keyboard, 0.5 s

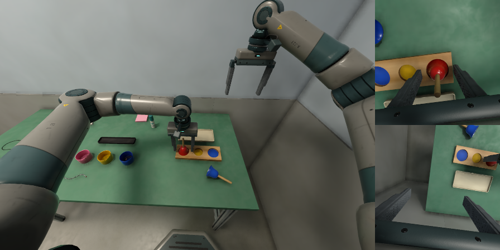R 248 275 512, 0 100 0, -100 0 4, 128. L -21 531 390, 0 100 0, -100 0 5, 77. Camera 569, 0 68 73, 100 0 0

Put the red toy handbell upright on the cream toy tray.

L> x40
